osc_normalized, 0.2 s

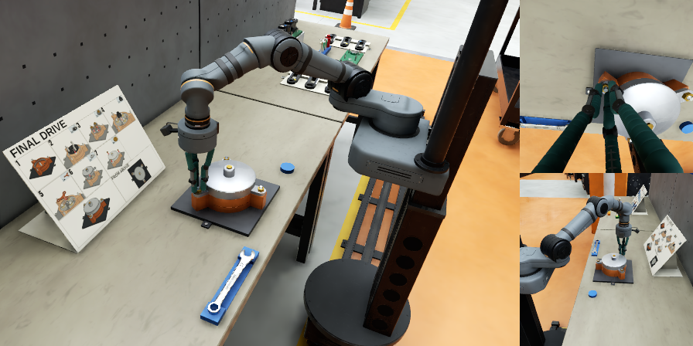R 523 386 92, 0 1 -100, 75 -66 0, 15. Base. Camera 63 1203 818, 26 -77 -58, -92 -37 8

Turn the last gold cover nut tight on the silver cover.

[-0.001, 0.000, 0.038, -0.003, -0.005, -0.039, 0.74, 0.000, 0.000, 0.000]
